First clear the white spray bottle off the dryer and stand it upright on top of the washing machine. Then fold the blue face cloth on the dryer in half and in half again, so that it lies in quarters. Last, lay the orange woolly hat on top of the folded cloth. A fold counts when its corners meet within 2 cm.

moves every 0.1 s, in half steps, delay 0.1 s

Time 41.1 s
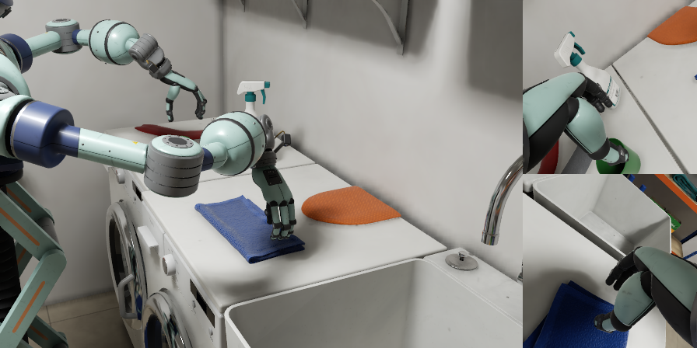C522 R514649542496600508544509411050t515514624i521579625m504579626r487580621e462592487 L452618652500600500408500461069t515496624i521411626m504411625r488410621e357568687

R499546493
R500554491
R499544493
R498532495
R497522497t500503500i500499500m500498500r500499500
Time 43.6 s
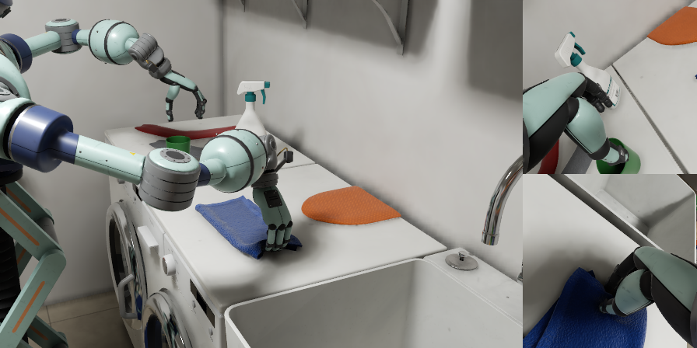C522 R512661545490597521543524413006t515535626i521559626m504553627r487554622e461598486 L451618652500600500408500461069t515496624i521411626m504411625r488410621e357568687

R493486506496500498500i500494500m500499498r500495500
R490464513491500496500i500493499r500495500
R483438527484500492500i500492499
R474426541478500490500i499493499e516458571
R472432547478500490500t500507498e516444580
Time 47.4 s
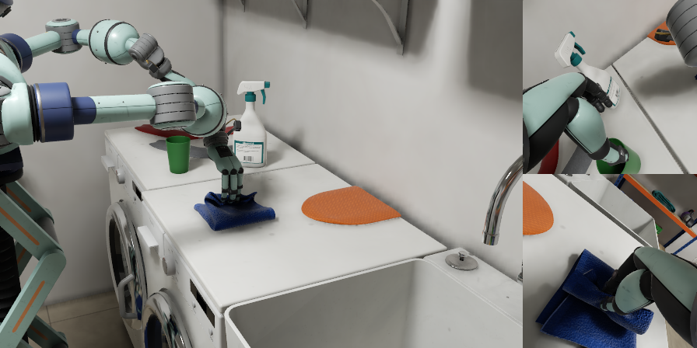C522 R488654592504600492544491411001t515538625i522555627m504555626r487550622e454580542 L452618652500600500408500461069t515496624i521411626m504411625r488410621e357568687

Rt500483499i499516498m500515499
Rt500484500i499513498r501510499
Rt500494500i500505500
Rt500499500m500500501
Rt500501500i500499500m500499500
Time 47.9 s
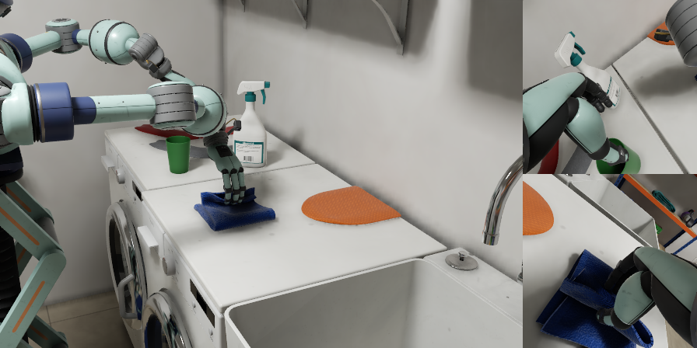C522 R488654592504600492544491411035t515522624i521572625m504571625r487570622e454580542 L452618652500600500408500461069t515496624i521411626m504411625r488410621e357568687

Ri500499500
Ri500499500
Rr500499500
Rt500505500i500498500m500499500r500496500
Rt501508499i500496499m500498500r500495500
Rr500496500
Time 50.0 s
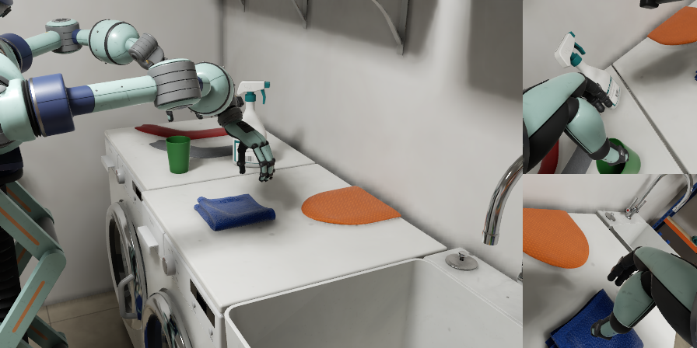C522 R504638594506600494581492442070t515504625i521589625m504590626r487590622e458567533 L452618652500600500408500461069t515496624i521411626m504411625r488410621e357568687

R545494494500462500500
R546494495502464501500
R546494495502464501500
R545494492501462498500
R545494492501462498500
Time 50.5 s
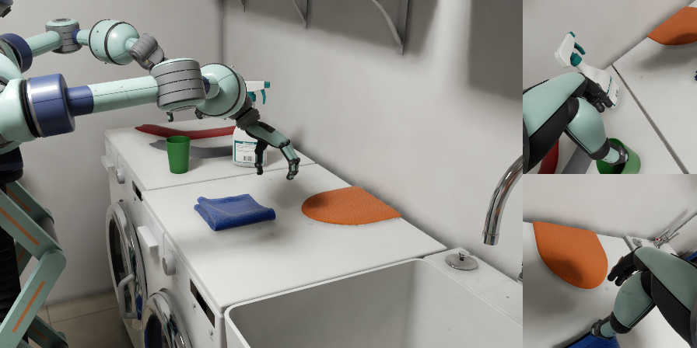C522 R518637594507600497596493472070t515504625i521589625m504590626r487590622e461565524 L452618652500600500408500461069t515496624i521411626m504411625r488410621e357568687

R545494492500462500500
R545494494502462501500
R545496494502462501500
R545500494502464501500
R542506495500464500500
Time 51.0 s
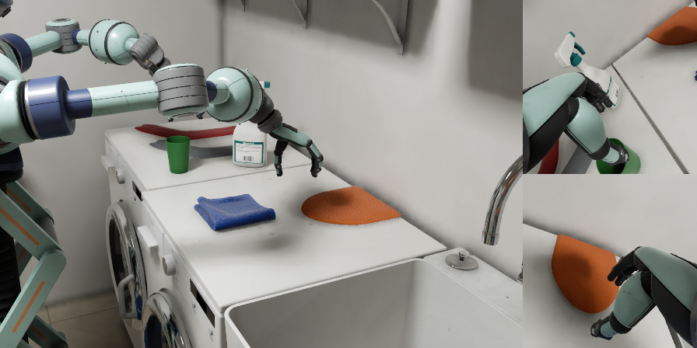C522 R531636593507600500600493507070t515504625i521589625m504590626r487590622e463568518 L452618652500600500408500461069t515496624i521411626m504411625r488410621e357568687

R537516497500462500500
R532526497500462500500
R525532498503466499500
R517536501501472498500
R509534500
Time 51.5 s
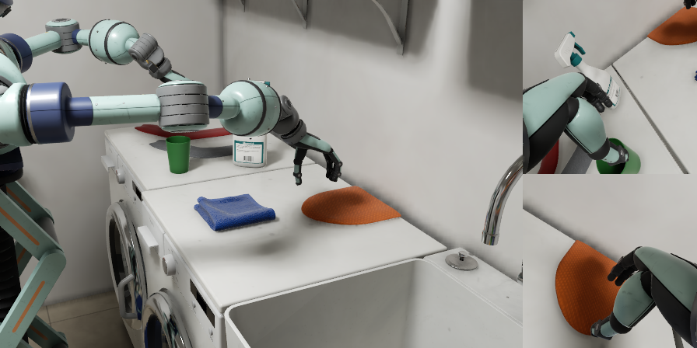C522 R541643593506600502592494538070t515504625i521589625m504590626r487590622e463577518 L452618652500600500408500461069t515496624i521411626m504411625r488410621e357568687

R500526500
R496518500
R494510499
hold
hold
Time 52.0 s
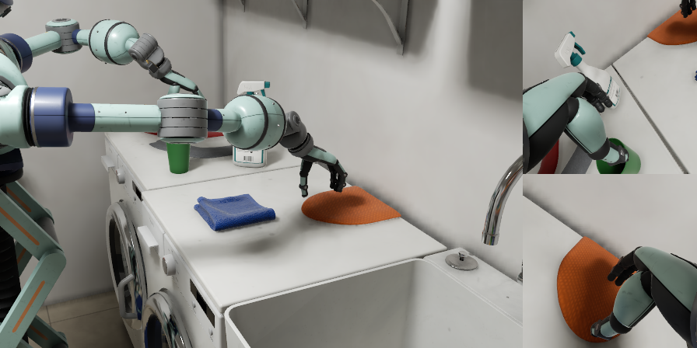C522 R543649594506600502591494542070t515504625i521589625m504590626r487590622e462581521 L452618652500600500408500461069t515496624i521411626m504411625r488410621e357568687

R489496495
hold
R482496496499500502500
R467494500497500505500
R447492504496500509500
R427492510494500513500
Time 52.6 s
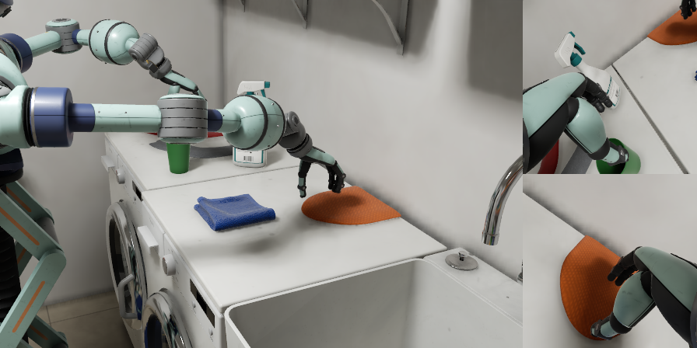C522 R540649595503600501591497542070t515504625i521589625m504590626r487590622e463579520 L452618652500600500408500461069t515496624i521411626m504411625r488410621e357568687

R413492513492500518500
R406494514491500520500
R407494516491500520500
R407496515491500520500
R409496515491500520500
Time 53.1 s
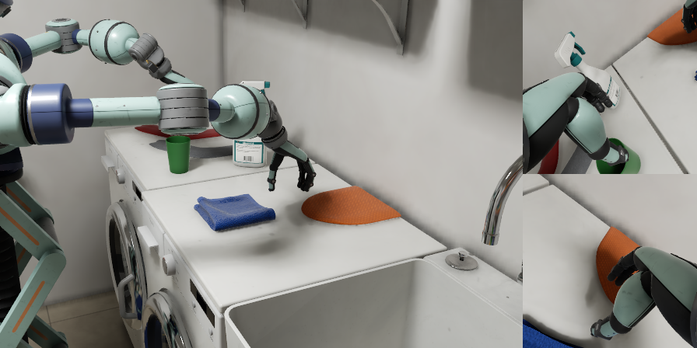C522 R518648599487599494590514541070t515504625i521589625m504590626r487590622e463574518 L452618652500600500408500461069t515496624i521411626m504411625r488410621e357568687

R410500514492500518500
R417512512492498516500
R439530507
R463542503498500504500
R482540496
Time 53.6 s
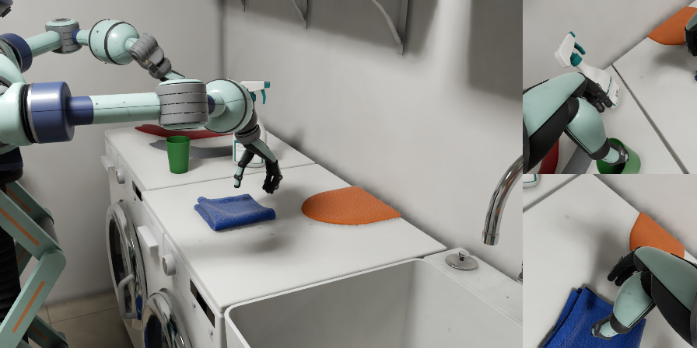C522 R498653602475596488587527541070t515504625i521589625m504590626r487590622e463575520 L451618652500600500408500461069t515496624i521411626m504411625r488410621e357568687

R491528496
R495512496
hold
hold
R487496494
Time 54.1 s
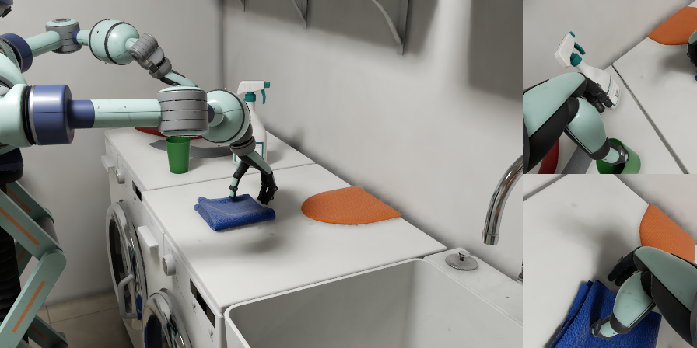C522 R497658601475596488587528540070t515504625i521589625m504590626r487590622e463577520 L452618652500600500408500461069t515496624i521411626m504411625r488410621e357568687

R478496490
R476496489
R479496493
R481498498
R482498501
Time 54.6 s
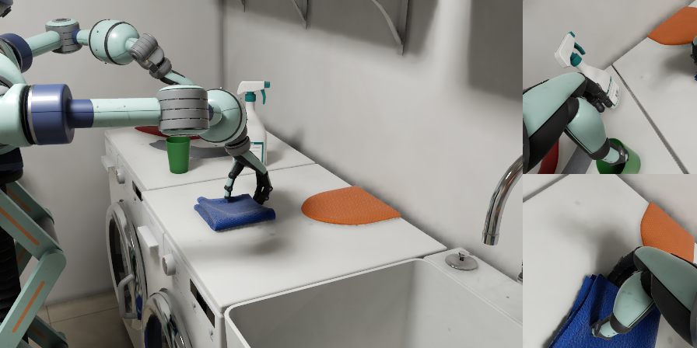C522 R493657600475596488587528540070t515504625i521589625m504590626r487590622e463575518 L452618652500600500408500461069t515496624i521411626m504411625r488410621e357568687

R483498503
R486498502
R489498499
hold
hold
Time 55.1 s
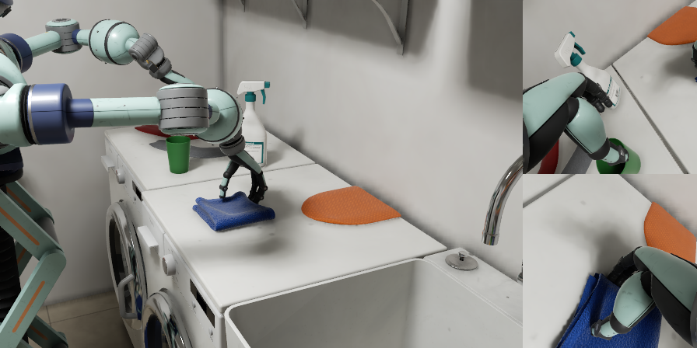C522 R490657601475596488587528540070t515504625i521589625m504590626r487590622e463575518 L452618652500600500408500461069t515496624i521411626m504411625r488410621e357568687

R496498498
R496496498
R496482498
R495468497t500502500i500497500m500498500r500498500
R483454494503500495500t500505500i500494500m500495500r500495500
R466450489505498489500t500508500i500491500m500492500r500492500
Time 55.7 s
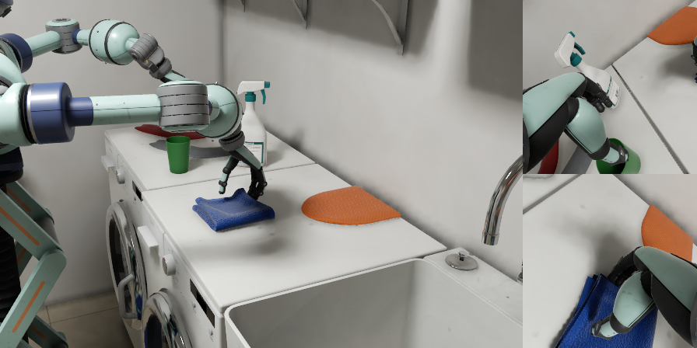C522 R489652601476596489588526541066t515506625i521586625m504587626r487588622e463572516 L452618653500600500408500461069t515496624i521411626m504411625r488410621e357568687

R445462481509498480500t500510500i500494500m500490500r500494500e501468478
R431482477511498476500t500504500i500495500m500495500r500495500e501480478
R431496477511496476500t500503500i500497500m500496500r500495500
R443500480509496480500i500499500r500495500
R458500487507498485500t500510499i500495500m500496499r500493500
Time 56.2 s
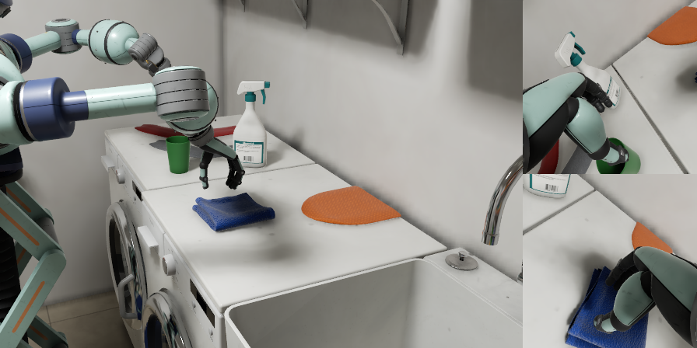C522 R475647596496600498589505545049t515514625i521578625m504578626r487578622e464565508 L451618652500600500408500461069t515496624i521411626m504411625r488410621e357568687

R469500490504500491500t500501500i500499500m500499500r500499500
R481500493t500504500i500497500m500499500r500502500
R491500496501500498500t500497500i500502500m500501500
hold
hold
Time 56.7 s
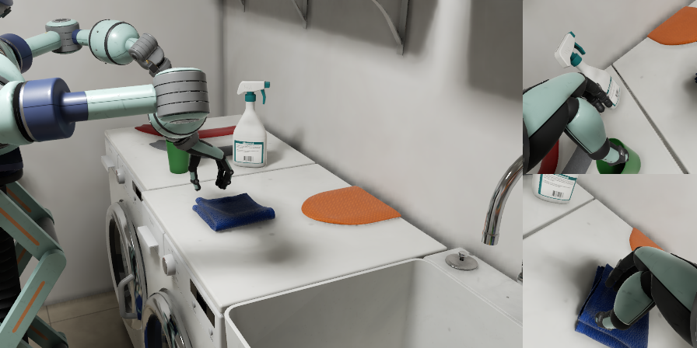C522 R472647595500600500589500545045t515517624i521577625m504577625r487578622e464566508 L452618652500600500408500461069t515496624i521411626m504411625r488410621e357568687

hold
hold
hold
R496500500
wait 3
R494520489503498495500
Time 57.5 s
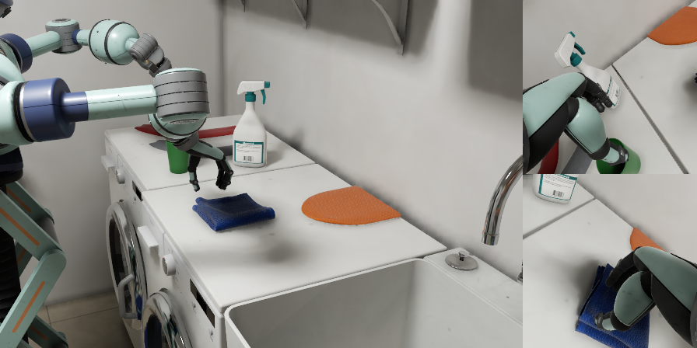C522 R472647595500600500589500545046t515516624i521577625m504577625r487578622e464566508 L452618652500600500408500461069t515496624i521411626m504411625r488410621e357568687

R489540482505496489500
R489546482505496489500
R493536490506498492500
R495528496
R496520498
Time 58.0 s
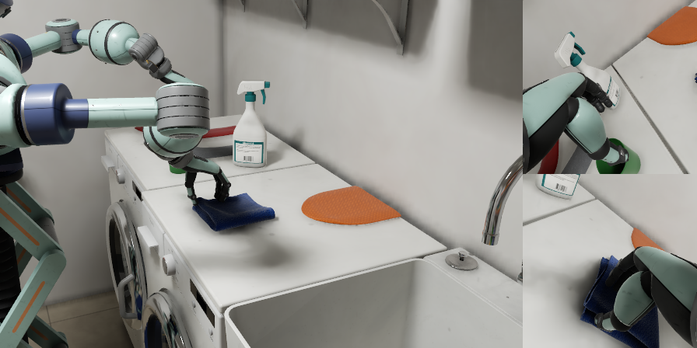C522 R470657592507600504588492547046t515516624i521578625m504577625r487578622e465574506 L452618652500600500408500461069t515496624i521411626m504411625r488410621e357568687

R496510498
hold
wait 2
R498498499
hold
R498500499497500501500
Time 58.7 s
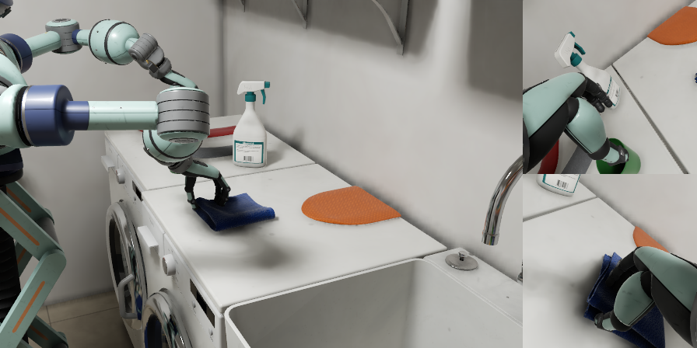C522 R471659592507600504588491547046t515516624i521578625m504577625r487578622e465575506 L452618652500600500408500461069t515496624i521411626m504411625r488410621e357568687

R498500499497500503500t500502500i500499500m500499500r500498500
R500500500498500504500t500505500i500495500m500495500r500495500
R502500501r500495500
R502500501t500504500i500495500m500495500r500495500
R502500501t500504500i500495500m500495500r500495500
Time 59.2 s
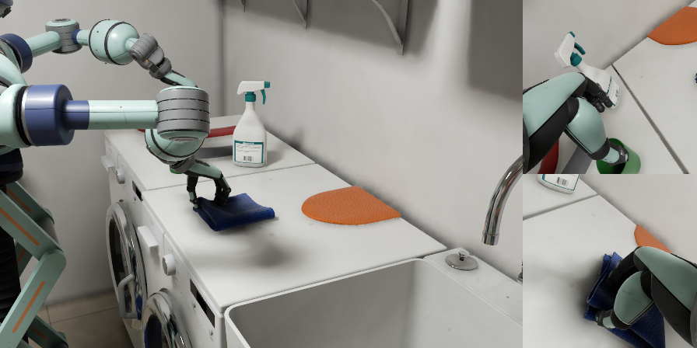C522 R471659593505600503588494547037t515521624i521573625m504573625r487573622e464574507 L452618652500600500408500461069t515496624i521411626m504411625r488410621e357568687

R502498501m500495500r500495500
R502498501t500504500i500495500m500495500r500495500
R504498502t500504500i500495500m500495500r500495500
R504500502t500504500i500495500m500495500r500495500
R502500501t500504500i500495500m500495500r500495500
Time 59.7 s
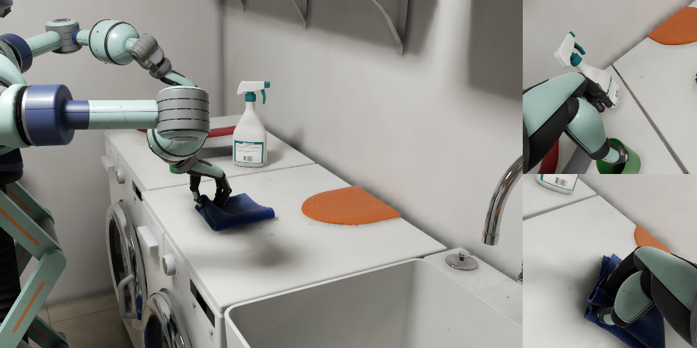C522 R473659593505600503588494547025t515526624i521566625m504565625r487565622e464574507 L452618652500600500408500461069t515496624i521411626m504411625r488410621e357568687

R502500501t500505500i500495500m500495500r500495500
R503500503t500505500i500495500m500495500r500494500
R503500503t500505500i500494500m500494500r500494500
R502498501t500505500i500494500m500494500r500494500
R502498501t500506500i500494500m500494500r500494500
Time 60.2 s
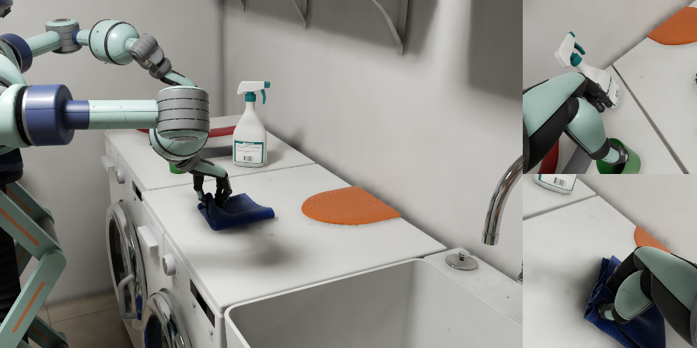C522 R474659594505600503588494547012t515531625i521558626m504557626r487556622e464574508 L452618652500600500408500461069t515496624i521411626m504411625r488410621e357568687

R502500501t500506500i500493500m500494500r500494500
R502500501t500507499i500493499m500493499r500494500
R504500502t500509499i500491498m500493499r500495499
R504500502t501509498i500494498m500496498
Rt503521493i499488495m501494496
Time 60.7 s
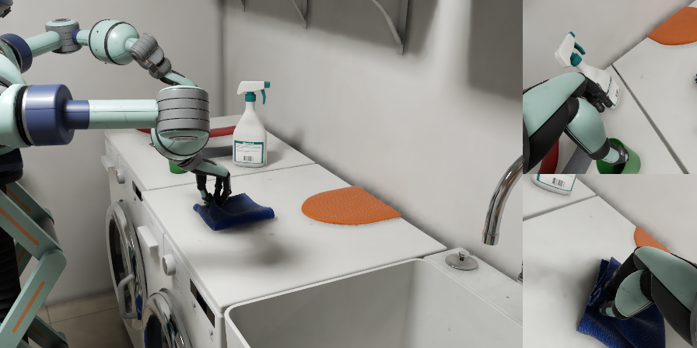C522 R476659595505600503588494547005t514532626i522552626m504552627r487548621e464574508 L451618652500600500408500461069t515496624i521411626m504411625r488410621e357568687

R498498499t504533486i498482492m501490494
R498488499t505537484i497481491m501488494
R496478498i498481491
R495470497
R493466501e498480508
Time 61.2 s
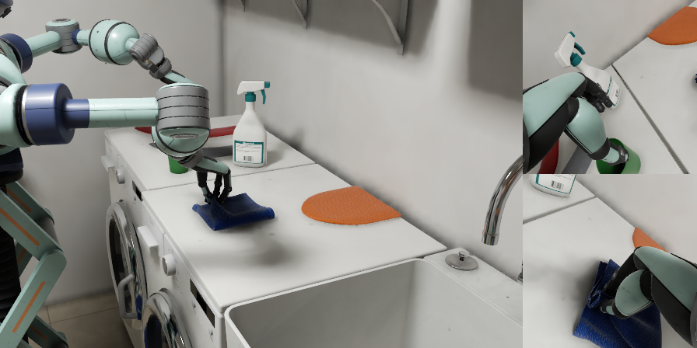C522 R476655595505600503588494547002t514535625i521551626m503552626r487547621e464572507 L452618652500600500408500461069t515496624i521411626m504411625r488410621e357568687

R489470504
R485476504
R488486501
hold
hold
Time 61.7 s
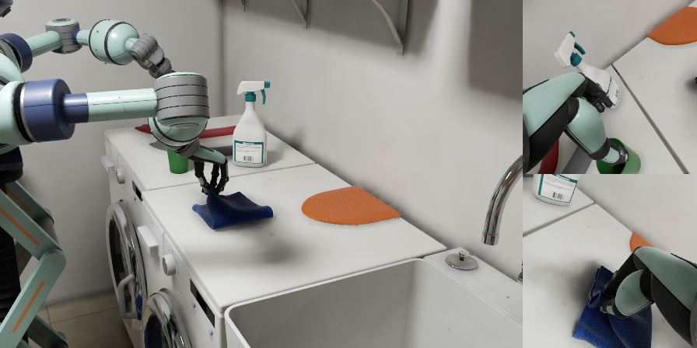C522 R474650596505600503588494547002t514535625i521551626m503552626r487547621e464568508 L452618652500600500408500461069t515496624i521411626m504411625r488410621e357568687

hold
R495512496
R494526495
R492532494
R494528493
R496520494
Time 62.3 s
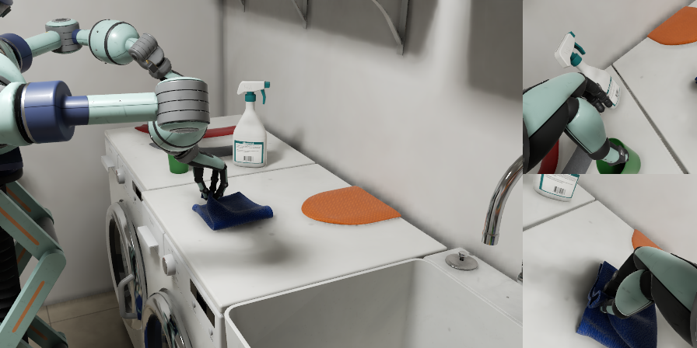C522 R473655595505600503588494547002t514535625i521551626m503552626r487547621e464572508 L452618652500600500408500461069t515496624i521411626m504411625r488410621e357568687

R495514496t505534485i498480491m502489494
R493506497t504524490i499489495m501496496r500506501
R493502497t502502498i500507500m500511500r500513501
R491500496t501487500i500518500m500518500r499522501
R492498494t501484500i499517500m500515500r501516500
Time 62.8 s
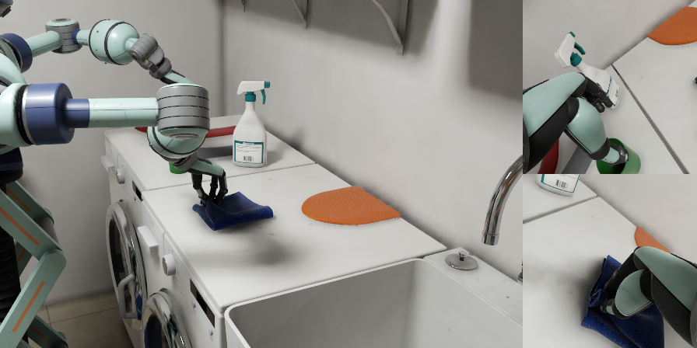C522 R472658594505600503588494547007t514535624i521557626m504558626r487557622e464573508 L451618652500600500408500461069t515496624i521411626m504411625r488410621e357568687

R492498494t500485499i499516498m500512499r501508499
R491498496t500495499i500507499m500505499r501506499
R491500496i500502500m500502500r500504500
R491500496
R491500496
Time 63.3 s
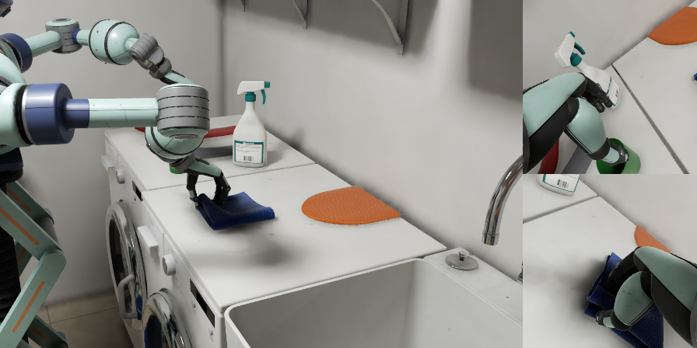C522 R471658593505600503588494547037t515521624i521573625m504573625r488572622e464573508 L452618652500600500408500461069t515496624i521411626m504411625r488410621e357568687

R491498496
R491498496
R491496496
R489488495
R491472496t500498501i500501500m500502500r500502500
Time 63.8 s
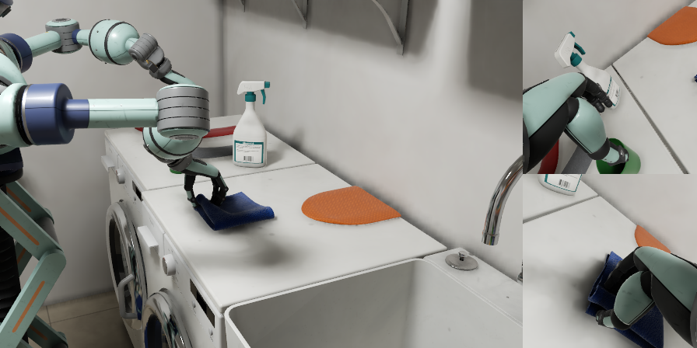C522 R469658593505600503588494547037t515521624i521573626m504572625r488573622e464573507 L452618652500600500408500461069t515496624i521411626m504411625r488410621e357568687

R497440497t500495501i500505500m500505500r500506500
R510414498500502500500t500492500i500508500m500509500r500509500
R543422498t500490500i500510500m500510500r500510500
R574450497500502500500t500489500i500511500m500511500r500511500
R597478496500502500500t500491500i500509500m500508500r500508500
